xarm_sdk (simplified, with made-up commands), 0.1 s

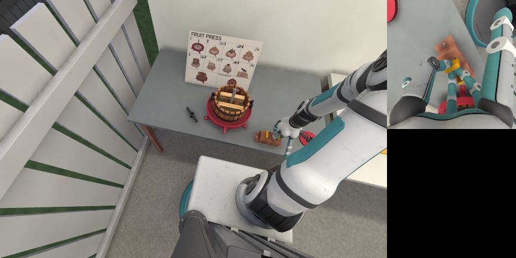R 418 -158 73, 0 -1 -100, -2 100 -1, 7, tips 0 -11 146, 103 -33 138, 6 10 145, -6 10 146, -102 -33 138. Base. Camera 1 200 843, 41 10 -91, 24 -97 0
arm.set_servo_cartesian([417.8, -157.9, 73.3, -179.7, 0.1, -179.0])
arm.set_gripper_position(38)
arm.move_thumb(0.0, -10.9, 145.7)
arm.move_index(102.8, -33.1, 137.8)
arm.move_middle(6.2, 10.4, 145.3)
arm.move_ring(-5.8, 10.1, 146.3)
arm.move_little(-102.2, -33.4, 138.3)
base.move(0.0, 0.0, 0.0)

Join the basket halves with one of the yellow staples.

arm.set_servo_cartesian([417.7, -158.0, 90.3, -179.7, 0.0, -179.0])
arm.set_gripper_position(83)
arm.move_thumb(0.0, 17.9, 122.3)
arm.move_index(97.3, -31.5, 141.3)
arm.move_middle(-7.8, -11.5, 126.8)
arm.move_ring(8.9, -13.2, 125.5)
arm.move_little(-98.8, -32.2, 140.5)
base.move(0.1, 0.0, 0.0)
